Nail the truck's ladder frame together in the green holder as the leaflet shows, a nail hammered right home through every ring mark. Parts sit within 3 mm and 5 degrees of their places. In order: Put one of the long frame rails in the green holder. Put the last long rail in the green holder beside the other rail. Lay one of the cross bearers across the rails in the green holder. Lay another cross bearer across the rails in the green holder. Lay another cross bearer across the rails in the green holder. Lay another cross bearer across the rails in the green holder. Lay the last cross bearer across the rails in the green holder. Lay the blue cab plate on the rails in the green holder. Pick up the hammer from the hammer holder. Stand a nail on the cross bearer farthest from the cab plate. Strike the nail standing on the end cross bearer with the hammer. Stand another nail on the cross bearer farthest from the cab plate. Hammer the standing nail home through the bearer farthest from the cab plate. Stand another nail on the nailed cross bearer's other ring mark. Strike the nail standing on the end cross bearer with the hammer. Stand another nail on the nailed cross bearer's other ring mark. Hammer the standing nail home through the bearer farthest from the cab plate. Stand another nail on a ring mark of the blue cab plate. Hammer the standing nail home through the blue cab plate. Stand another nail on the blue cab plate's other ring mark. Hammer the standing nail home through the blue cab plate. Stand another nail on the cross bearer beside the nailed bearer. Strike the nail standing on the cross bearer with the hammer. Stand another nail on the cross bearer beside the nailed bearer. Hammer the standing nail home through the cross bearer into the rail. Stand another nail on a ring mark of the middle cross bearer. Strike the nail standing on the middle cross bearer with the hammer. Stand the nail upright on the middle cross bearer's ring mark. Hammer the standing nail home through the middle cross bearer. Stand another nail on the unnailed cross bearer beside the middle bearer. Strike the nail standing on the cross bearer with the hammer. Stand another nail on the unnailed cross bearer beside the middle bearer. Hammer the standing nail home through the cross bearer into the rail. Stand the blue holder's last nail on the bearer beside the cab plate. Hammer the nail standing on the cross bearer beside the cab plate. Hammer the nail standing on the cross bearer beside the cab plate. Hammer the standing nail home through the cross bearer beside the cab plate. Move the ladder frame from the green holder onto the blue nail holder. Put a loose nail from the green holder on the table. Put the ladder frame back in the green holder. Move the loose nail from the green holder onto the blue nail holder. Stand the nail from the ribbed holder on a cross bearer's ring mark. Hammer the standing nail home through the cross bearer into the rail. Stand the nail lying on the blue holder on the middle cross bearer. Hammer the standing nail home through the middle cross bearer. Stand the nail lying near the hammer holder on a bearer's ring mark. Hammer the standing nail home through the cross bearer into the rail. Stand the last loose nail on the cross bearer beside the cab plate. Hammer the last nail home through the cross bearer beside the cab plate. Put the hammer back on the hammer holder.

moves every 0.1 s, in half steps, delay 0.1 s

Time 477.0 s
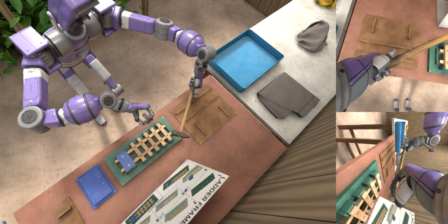C565 R496713332553550431579500561000t517539606i520550608m506544568r490542560e383690323 L538720389427567488433432529000t564403578i522461564m505459552r488460546e507684456

R524502479473504475500
R524500479474504477500m500501498r500500498
R522500482476502479500m500501498r500501498
R518500486482502482500
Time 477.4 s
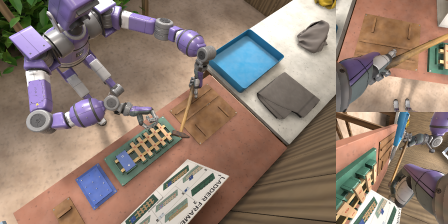C565 R501712327558527423580498559000t517539606i519550608m506544567r490542559e384700325 L538720389427567488433432529000t564403578i522461564m505459552r488460546e507684456

R511502489485502486500m500500498
R507500493491502491500m500500499
Rt501503498
Rt501503499i500498499m500500502r500499501
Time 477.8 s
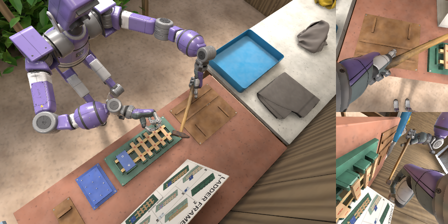C565 R504712325559515420581496559000t517539606i519550608m506545565r490542558e385704326 L539720389427567488433432529000t564403578i522461564m505459552r488460546e507684456

Rr500499502
R502502500m500499502 L500502500
R516516500m500500502 L500512500
R532532498 L498522502496500502500
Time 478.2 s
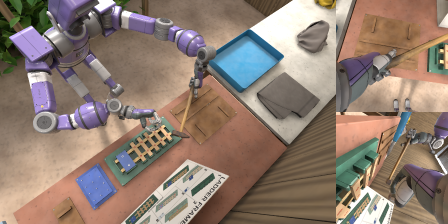C565 R504712325559514420581496559000t517540606i519551608m506544567r490542560e386705327 L538721389427567488433432529000t564403578i522461564m505459552r488460546e507685457

R544542499 L498526502
R547544497 L498522502494500501500
R542542499e538516520 L500512502
R534538500e532514518
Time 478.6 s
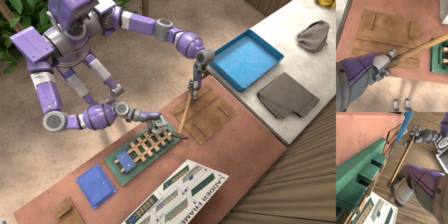C565 R513721324558515420581496558000t517540607i519551608m506544568r490542560e394710332 L538726389426567488433432530000t564403578i522461564m505459552r488460546e507688458

R522532498t501503498i501497498e518516516 Le500494500
R508528499i501498498e507518511 L500498500
R502514500e499510506
Re500504502
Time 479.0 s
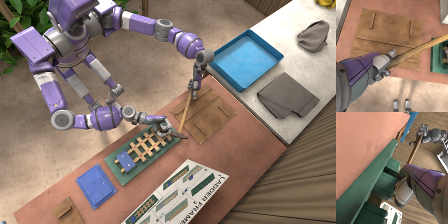C565 R517728324558515420581496559000t517540606i520551608m506544568r490542560e397713334 L538726389426567488433432530000t564403578i522461564m505459552r488460546e507688458

Rt500502499r500500501
hold
hold
R498500500
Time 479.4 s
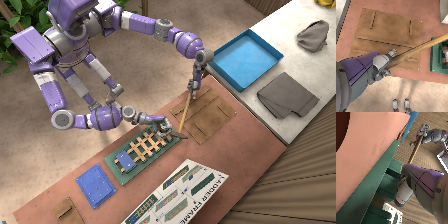C565 R518728324559515420581496559000t517540606i520551608m506544568r490542561e397713334 L538726390426567488433432530000t564403578i522461564m505459552r488460546e507688458

L494500501
R500504500 L481502506
R500504500 L473504509e506504535
R500504502 L475506507e505504531
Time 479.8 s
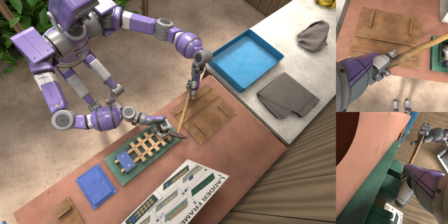C565 R517729324559515420581496559000t517540606i520551608m506544568r490542561e397714335 L534727391427567488433432530000t564403578i522461564m505459552r488460546e507689463

L483508504e504508519
R500504500 L494514503498500500500e503510508
R500504500 L500510500498500498500
L500504498500500498500
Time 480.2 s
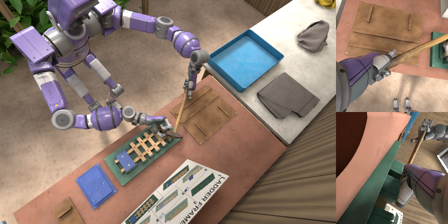C565 R517729324559514420581496559000t517540606i520551608m506544568r490542561e397714335 L532729391427567489433432529000t564403578i522461564m505459552r488460546e507690465

Rt501503498i500497498r500500499 L500502500502500498500
Rm500500499 L502500500500500498500
Ri500496498m500500498r500500498
Rt501504498
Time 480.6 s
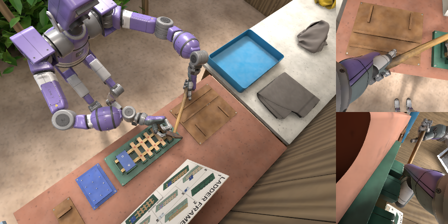C565 R517729324559514420581496559000t517540606i519551608m506544567r490542560e397714335 L532729391428568490432432528000t565403578i522461563m505459552r488460547e507690465

Rm500500498r500501498
Rt500502499i500498499m500500499r500501500
Rt500500499i500500499m500500501r500500501
Rt500499500i500501500
Rt500498500i500502500
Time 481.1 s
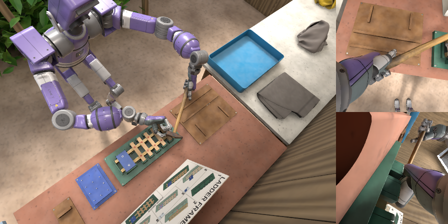C565 R517729324559515420581496559000t517539606i519551608m506544566r490542559e397714335 L532729391428568490432432528000t565403578i522461563m505459552r488460546e507690465

Rt500497500i499503500
Rt500496500i499503500
Rt501492501i499510500m500500502r500499503
Rt501492502m500499505r500499504
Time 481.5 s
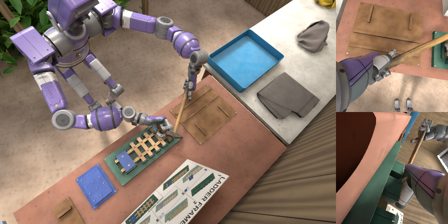C565 R517729324559515420581496559000t517535606i519556608m506544567r490542560e397714335 L532729391428568489432432528000t565403578i522461563m505459552r488460546e507690465

Rr500499505
Rt500498500m500499504
R493496509m500500502r500500502
R481494524m500500502r500500501
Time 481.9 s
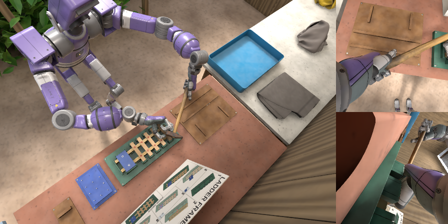C565 R517729325559515420581496559008t517529607i518563608m506543572r490541565e396714335 L532729391428568489432432528000t565403578i522461563m505459552r488460546e507690465

R479476528t500501499r500500501
R486444519t500502500
R493434491m500500501
R493452451t500501500
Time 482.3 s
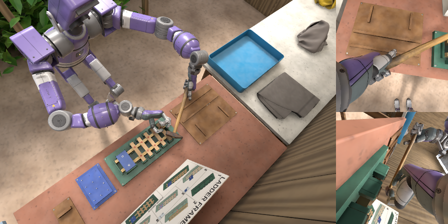C565 R514720328558515420581496559007t517531607i518563608m506543574r490541566e394709332 L532729391428568489432432528000t565403578i522461563m505459552r488460546e507690465

R493474435
R494496443
R498506468
R498506486
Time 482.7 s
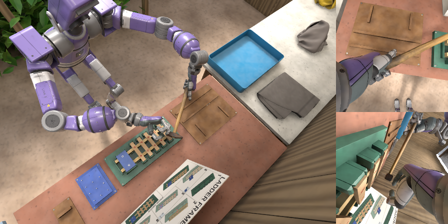C565 R513717317559515420581496559006t517531606i518563608m506543574r490541566e392706329 L532729391428568489432432528000t565403578i522461563m505459552r488460546e507690465

hold
hold
hold
R502504500
R502508500502498502500
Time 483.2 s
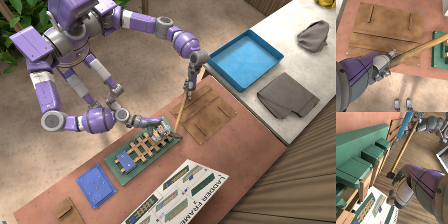C565 R512718316559515420581496559006t517531606i518563608m506543574r490541566e391706329 L532729391428568489432432528000t565403578i522461563m505459552r488460546e507690465

R502510500
R500508498500500500500
R500508498
R500512498
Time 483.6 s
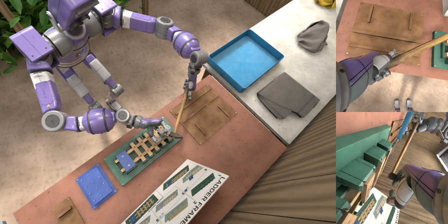C565 R513719316559515421580496559006t517531606i518563608m506543574r490541566e392707329 L532729391428568489432432528000t565403578i522461563m505459552r488460547e507690465

R498514498
R498514498i500499500
hold
R500514498
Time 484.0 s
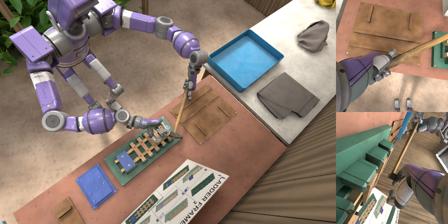C565 R513719316559515421580495559007t517531606i518564608m506543574r490541566e391708330 L532729391428568489432432528000t564403578i522461563m505459552r488460546e507690465

hold
Ri500498499
hold
Ri500497499
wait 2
R498518498
